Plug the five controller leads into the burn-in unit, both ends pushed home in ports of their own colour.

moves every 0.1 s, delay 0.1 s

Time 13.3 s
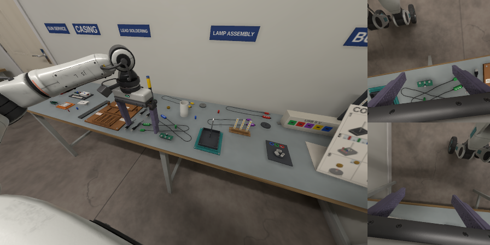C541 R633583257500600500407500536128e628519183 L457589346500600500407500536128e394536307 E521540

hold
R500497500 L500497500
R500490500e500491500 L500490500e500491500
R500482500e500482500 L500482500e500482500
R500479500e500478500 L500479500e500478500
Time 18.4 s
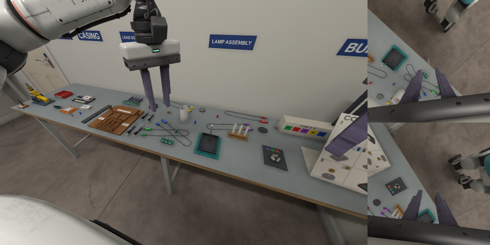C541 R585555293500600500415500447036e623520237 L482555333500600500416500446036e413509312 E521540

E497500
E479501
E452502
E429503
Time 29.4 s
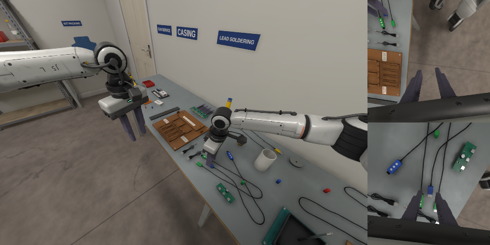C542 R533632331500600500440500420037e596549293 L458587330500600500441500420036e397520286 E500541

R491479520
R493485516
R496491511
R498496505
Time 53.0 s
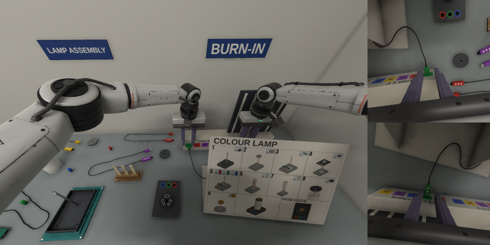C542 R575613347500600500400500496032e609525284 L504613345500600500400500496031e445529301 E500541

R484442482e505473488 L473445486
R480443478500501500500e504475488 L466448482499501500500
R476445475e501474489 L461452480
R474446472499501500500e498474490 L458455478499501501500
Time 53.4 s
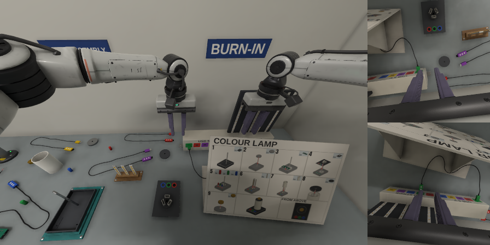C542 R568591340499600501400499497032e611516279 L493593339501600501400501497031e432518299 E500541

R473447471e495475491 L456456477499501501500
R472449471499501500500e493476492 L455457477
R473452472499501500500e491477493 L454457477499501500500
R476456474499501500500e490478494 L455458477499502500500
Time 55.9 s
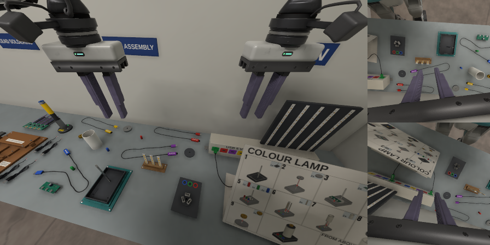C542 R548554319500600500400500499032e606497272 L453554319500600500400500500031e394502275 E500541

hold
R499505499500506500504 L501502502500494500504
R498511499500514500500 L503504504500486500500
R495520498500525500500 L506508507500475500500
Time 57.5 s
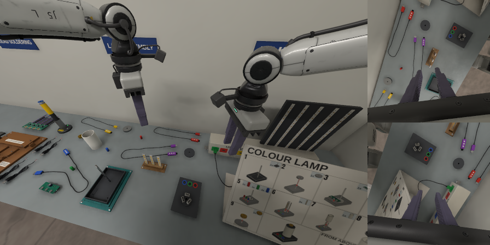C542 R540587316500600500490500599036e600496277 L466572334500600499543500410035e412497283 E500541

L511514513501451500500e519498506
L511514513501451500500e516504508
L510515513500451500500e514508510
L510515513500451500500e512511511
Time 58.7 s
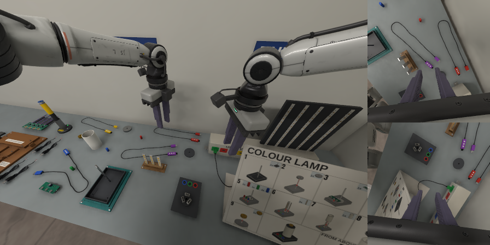C542 R540587316500600500490500599036e600496277 L480592352500600500537500593035e434509296 E500541

L508526511500466500500
L508535509501477500500
L507542508501487500500e509529508
L505544506e506533508
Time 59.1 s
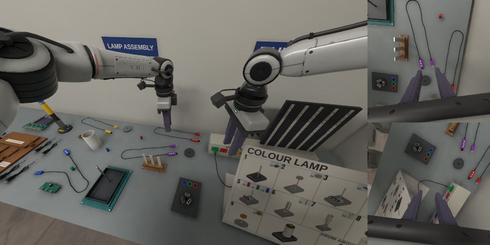C542 R540587316500600500490500599036e600497277 L484605356500600500493500600035e439520300 E500541

L503541505500499500500
L503530504
L502519503
L500509501
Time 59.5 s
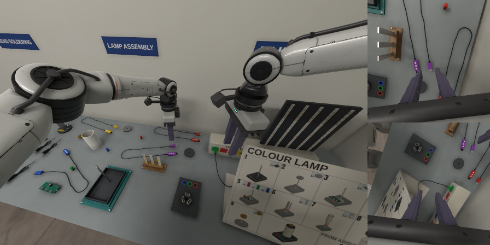C542 R540587316500600500490500599036e600496277 L485620358500600499490501600035e442529301 E500541

L500503500
hold
hold
hold
L500506500500500501494
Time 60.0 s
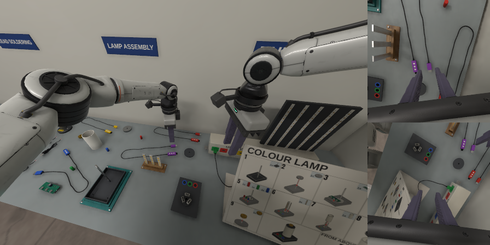C542 R540587316500600500490500599036e600496277 L485622358500600500490500600035e443530302 E500541

L500514501500500502500
L500524501500499502500e508521502
L500531501500499503500e509525500
L500532500e509526499
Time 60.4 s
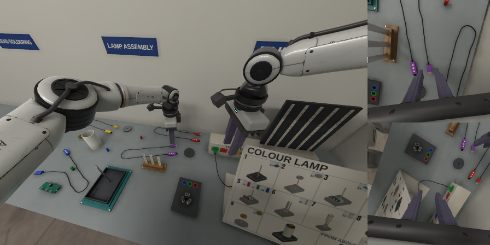C542 R540587316500600500490500599036e600496277 L485630359497600499489500599029e446538302 E500541

L500528500e509519499
L500519500e506512499
L500510501e503508499
hold
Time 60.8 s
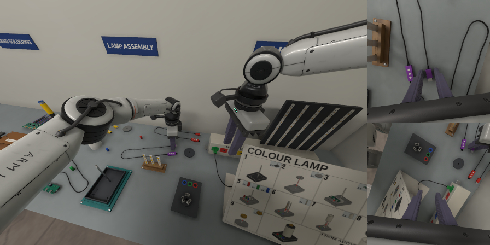C542 R540587316500600500490500599036e600496277 L485640358496600499489500599029e449544301 E500541

L500501500
hold
L500501500500500501470
hold
hold
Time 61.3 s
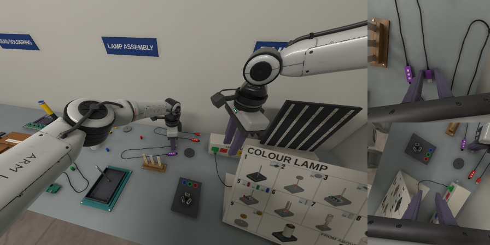C542 R540587316500600500490500599036e600496277 L485641359495600500490500599029e450545301 E500541

hold
hold
hold
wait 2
L499497500500500499500
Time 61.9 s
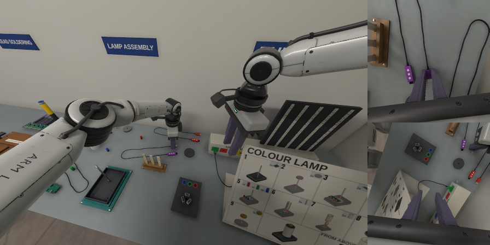C542 R540587316500600500490500599036e600496277 L485641359495600499490500599014e450545301 E500541

L498490500501500498500
L493478501501500497500
R498500501 L486467500500500496500
R489502506 L476457499
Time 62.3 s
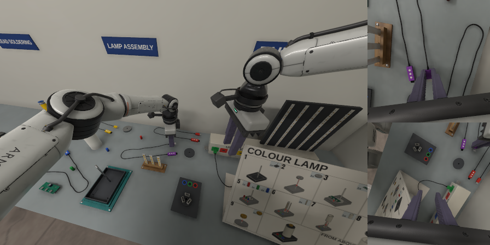C542 R540587316500600500490500599036e600496277 L483634359498600501490499599014e444540302 E500541

R479504511 L468452499
R466505519 L460451500
R455507525 L456453499
R448509529 L452457499
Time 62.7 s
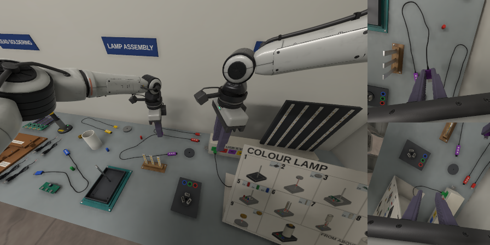C542 R526590324501600500490500599036e586498286 L465611359500600501490499599014e424522299 E500541

R444510531e444515524 L449462499
R443510532e441518520 L446468499
R444511531501500501500e442524516 L445474499
R450517528e447528512 L452482500
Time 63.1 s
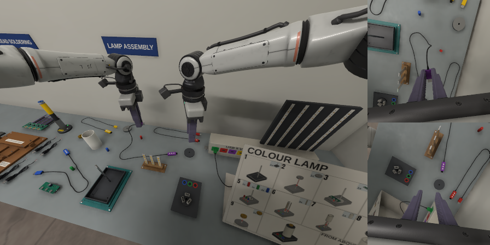C542 R502594337501600499490501599036e561507296 L442596358500600501490499599014e409515291 E500541

R459524524 L463489500
R471533518 L478494500
R482541512 L489497500500500500500
R490543508
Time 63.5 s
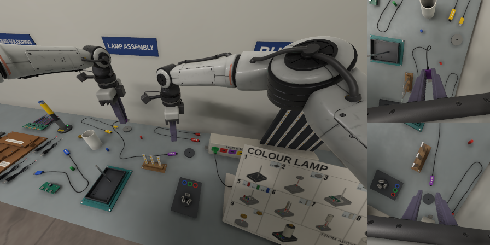C542 R488608344500600499490501599036e544522299 L431593358500600500490500599014e404515288 E500541

R494541505
R496531503 L500500500
R497519502
R499509501
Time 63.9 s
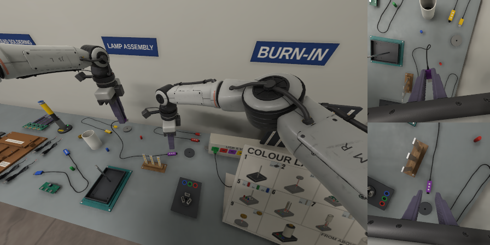C542 R486621346500600500490500599036e541531299 L431593358500600500490500599014e404515288 E500541

R500503500
hold
hold
R500506500500500500494
R500514499e502513501
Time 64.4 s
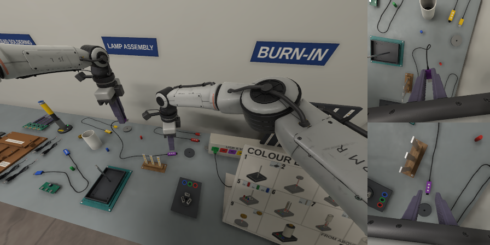C542 R486622346500600500490500599036e540533299 L431593358500600500490500599014e404515288 E500541

R499524499e501523501
R500531500e497524499
R500532500
R499528500
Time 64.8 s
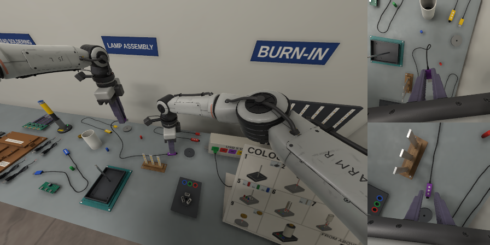C542 R486633346500600500490500599030e539542299 L431592358500600500490500599014e404514288 E500541

R499520499
R500511500
hold
hold
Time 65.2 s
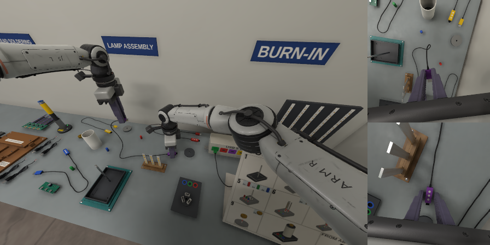C542 R486640346500600500490500599030e538547298 L431592358500600500490500599014e404514288 E500541

R500502500500500500470
hold
hold
hold
hold
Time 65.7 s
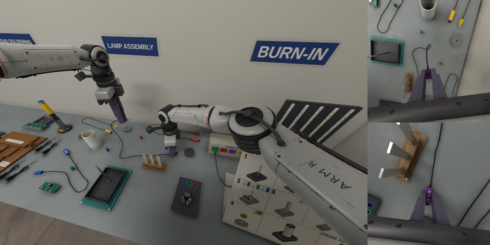C541 R486640346500600500490500599016e538547298 L431592358500600500490500599014e404515289 E500541

hold
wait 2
R501499501 L500493500
R501494501 L500483500
R500481499 L500470500
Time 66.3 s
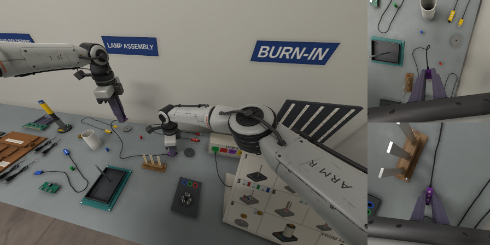C542 R486640345500600500490500599016e538546298 L431590358500600500490500599014e404514288 E500541

R499467497 L500459500
R499453496 L500453500500502501500
R499442494499500500500 L501454500499505501500
R499435493 L501461499499510500500
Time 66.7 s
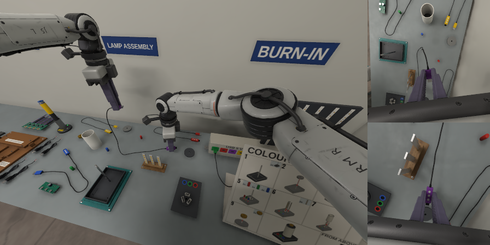C542 R485623344500600501490499599016e542537300 L431572358500600501492499600014e406508287 E500541

R499433492e507460496 L500469500500515500500e509488499
R499432493499497500500e504461494 L499477500500520500500
R499432494499494500500e501466492 L500483500500523500500
R499433495499491500500e497470490 L500486500500524500500
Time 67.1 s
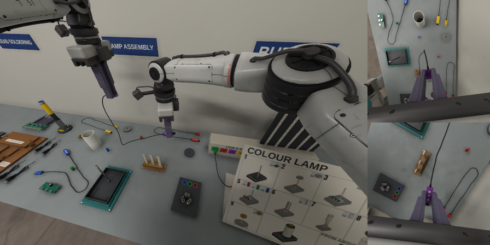C542 R485590341499600500485500599016e546517298 L431559358500600500522500598014e410503287 E500541

R499434496500487499500 L499486500500525501500
R499440496500481499500 L497487498500528500500
R499449495500475500500 L495489495500532500500
R498463494500467500500 L491492491500537500500
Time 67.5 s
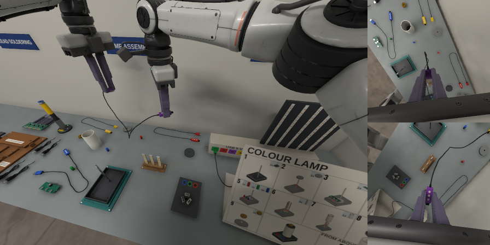C542 R484566339500600500463500593016e544508294 L430554357500600500555500583014e411503287 E500541

R498474493500459500500 L488495487500543500500
R498482492500454499500e496493496 L486498485500547500500
R498486492500451499500e497494496 L484499483500550500500
R498489491500451500500e499495498 L484499482500551499500
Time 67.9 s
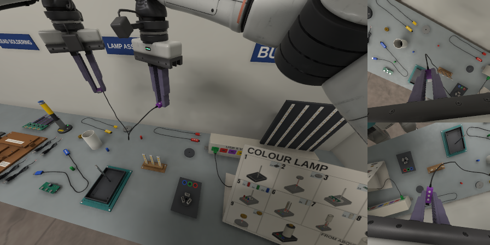C542 R484555336500600500415500553016e542504292 L425552351500600500595500532014e404503283 E500541

R497490492500454500500 L484499483499550500500
R498491494500462500500 L484499483499550500500
R499493495499472500500 L484499483500551500500e481503486
R500496497500483500500 L484499483500551500500
